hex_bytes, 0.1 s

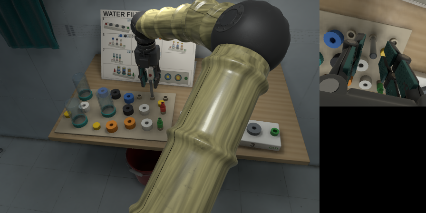R -73 616 744, 0 100 -1, 97 0 -23, 36. Base. Camera 722, -4 72 70, 100 6 0

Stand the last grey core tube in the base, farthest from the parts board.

7F9800867800800800ADB800800800
